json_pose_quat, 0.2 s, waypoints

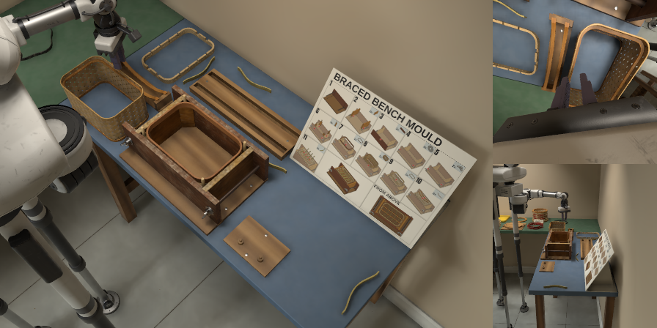R 513 374 180, 0 0 -100, -75 -66 0, 20. Base. Camera 220 -701 1264, 30 45 -84, 82 -57 -1
{"arm": {"position": [0.513, 0.374, 0.180], "rotation": [0.002, 0.911, -0.412, -0.001], "gripper": 0.020}, "base": [0.000, 0.000, 0.000]}

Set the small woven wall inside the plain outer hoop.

{"arm": {"position": [0.511, 0.398, 0.184], "rotation": [0.005, 0.875, -0.484, -0.003], "gripper": 0.026}, "base": [0.000, 0.000, 0.001]}
